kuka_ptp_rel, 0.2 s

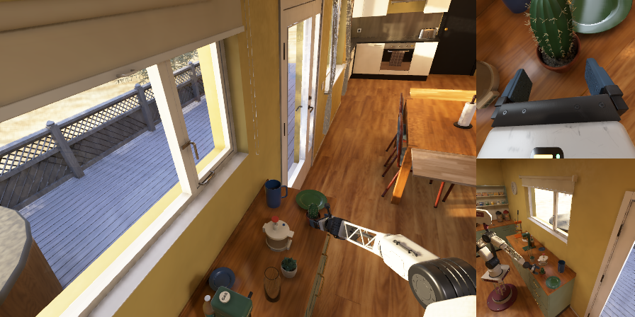R joints 10 -30 74 84 117 14 55, 797 -92 975, 85 7 -51, 8 -100 -1, 94. Camera -95 564 2142, 81 -20 -55, -30 -95 -10

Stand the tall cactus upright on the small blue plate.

PTP_REL {A1 -0.12, A2 1.90, A3 0.45, A4 -2.34, A5 0.26, A6 -0.18, A7 -0.30}
